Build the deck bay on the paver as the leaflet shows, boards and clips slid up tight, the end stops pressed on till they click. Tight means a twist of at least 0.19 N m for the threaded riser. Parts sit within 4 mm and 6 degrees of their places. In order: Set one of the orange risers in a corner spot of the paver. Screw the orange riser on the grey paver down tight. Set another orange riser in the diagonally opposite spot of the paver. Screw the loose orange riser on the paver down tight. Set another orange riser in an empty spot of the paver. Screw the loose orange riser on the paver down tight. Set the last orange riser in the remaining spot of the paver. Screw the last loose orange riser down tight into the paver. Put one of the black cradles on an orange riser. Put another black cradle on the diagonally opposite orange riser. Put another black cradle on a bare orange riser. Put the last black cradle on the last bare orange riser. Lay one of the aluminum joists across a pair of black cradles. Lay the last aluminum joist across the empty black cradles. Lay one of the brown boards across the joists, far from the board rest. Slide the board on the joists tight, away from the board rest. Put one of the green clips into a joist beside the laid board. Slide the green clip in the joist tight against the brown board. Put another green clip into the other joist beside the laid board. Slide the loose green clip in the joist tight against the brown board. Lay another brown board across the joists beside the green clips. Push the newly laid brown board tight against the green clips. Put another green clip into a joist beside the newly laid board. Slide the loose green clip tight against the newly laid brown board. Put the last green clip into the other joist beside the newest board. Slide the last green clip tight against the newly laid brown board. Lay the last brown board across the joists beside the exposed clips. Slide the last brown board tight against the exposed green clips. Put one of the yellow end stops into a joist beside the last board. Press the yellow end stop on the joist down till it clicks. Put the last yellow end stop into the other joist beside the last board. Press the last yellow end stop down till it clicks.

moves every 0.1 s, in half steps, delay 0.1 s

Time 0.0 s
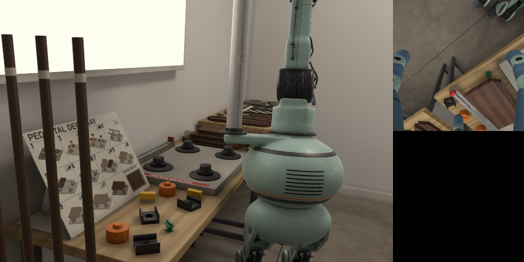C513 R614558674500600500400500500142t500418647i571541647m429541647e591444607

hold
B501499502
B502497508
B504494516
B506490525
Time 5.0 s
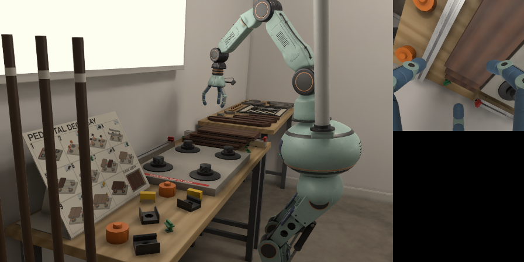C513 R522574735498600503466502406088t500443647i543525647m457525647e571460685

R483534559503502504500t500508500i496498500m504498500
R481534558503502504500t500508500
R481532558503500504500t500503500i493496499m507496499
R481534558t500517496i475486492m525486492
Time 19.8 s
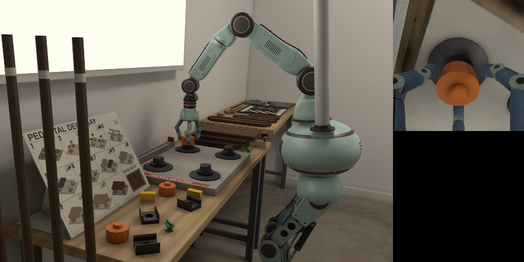C513 R491607670500600500592500461064t500460647i535520647m465520647e543476660

Rt500505500i495497500m505497500
Rt500505500i495497500m505497500
Rt500505500i495497500m505497500
Rt500500499i495497500m501500500
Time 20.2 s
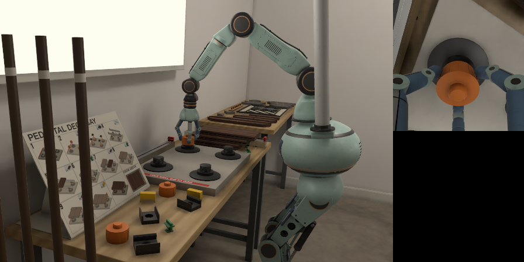C513 R491607670500600500592500461054t500464647i529517647m469517647e543476660

Rt500504499i495497498m505497498
Rt500509497i489494496m512493496
Rt500515496i483491493m518490493
R500500500500504500500t500515496i483490493m518490493
R500498500498526499500
R500498500498554499500
R500500500500580500500m517489494
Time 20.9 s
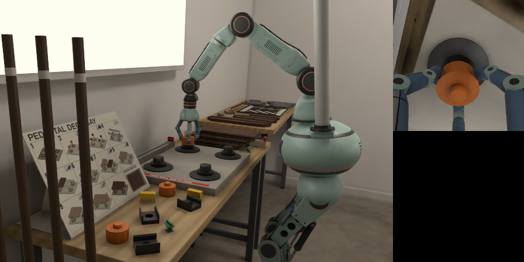C513 R491607670500600500586500449052t500466646i529516647m471517646e543476660

R500500500500600500500
R500500500500608500500
R500500500500610500500
R500500500498608499500
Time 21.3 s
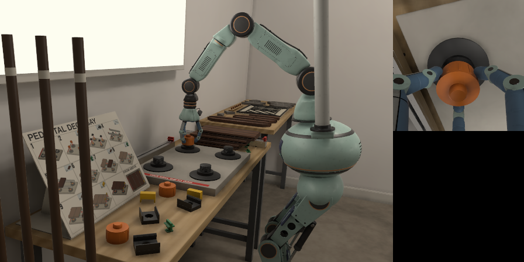C513 R491608670500600500527500404052t500466646i529517647m470518647e543476660

R501500503498610499500
R501500503500612500500
R500500500500608500500
R500500500500610500500
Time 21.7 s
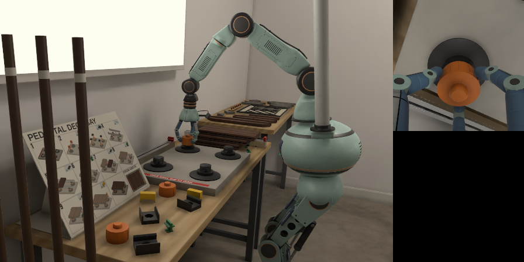C513 R491608670500600500448500415052t500466646i529517647m471518647e543476660

R501500503500612500500
R501500503498612499500
R501500503497608501500t500512496m516487493
R502500501500610500500
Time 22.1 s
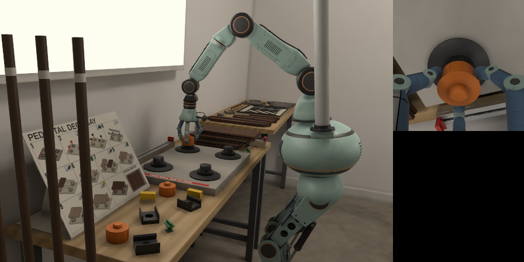C513 R490608670500600500402500482052t500466646i530517647m471518647e543476660

R502500501500610500500
R502500501500610500500
R502500501500612500500i481491493m515487494
R502500501500612500500
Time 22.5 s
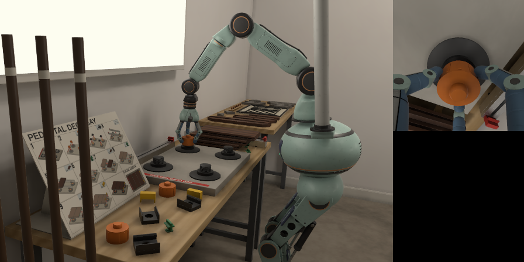C513 R490608670500600500421500561052t500466646i530516647m472518646e543476660

R502500501500612500500
R502500501500610500500
R502500501500610500500
R502500501500610500500
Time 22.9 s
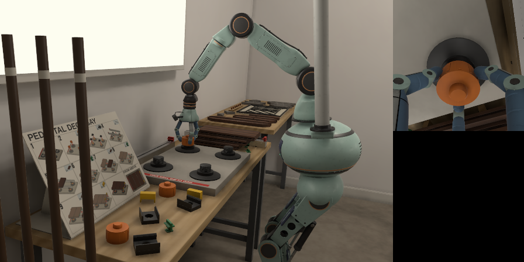C513 R490608670500600500492500600052t500466646i529517646m471517646e543476660

R502500501500612500500
R502500501500610500500
R503500499500610500500
R503500499500608500500
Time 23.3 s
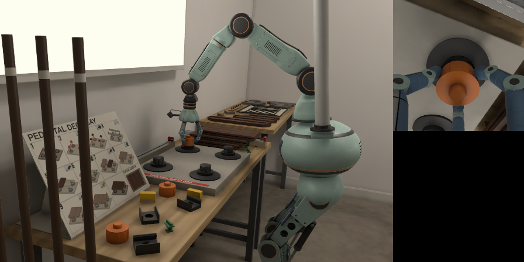C513 R490608670500600500569500572052t500465646i529516646m470516646e543477660

R500500500500602500500
R500500500500580500500
R500498500500556500500t500514496i483491494
R500498500500532500500
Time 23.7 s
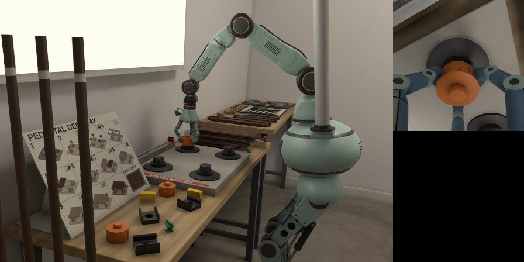C513 R491609670500600500599500513052t500465646i528517646m470516647e543477660

hold
hold
hold
hold
hold
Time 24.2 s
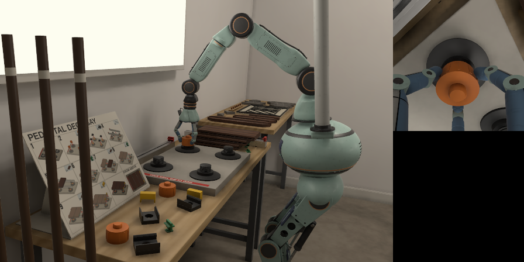C513 R491608670500600500600500504053t500465646i529517646m469517647e543477660

Ri484490494m517489494
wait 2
Rt500507498i492495497m509494497
Rt500501500i499500500m501500500
Rt500498500i502501500m498501500
R500498500t500496500i503502500m497502500
Rt500492500i507504500m493504500
Ri507504500
Rt500497500i505502500m496503500
